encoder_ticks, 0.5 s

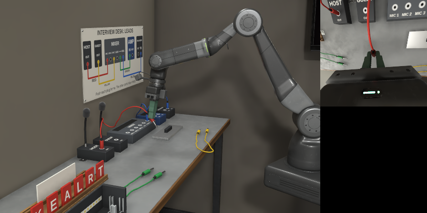R joints -38 42 64 6 66 8, 568 346 952, 4 16 -99, 47 -87 -13, 13. Torso joints 394. Base. Camera -569 1371 1342, 71 -67 -22, -68 -73 0
1614,2526,2776,2122,2801,2141,13,394,0,0,2048

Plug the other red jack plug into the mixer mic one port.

1688,2542,2822,2183,2444,1884,0,394,0,0,2048
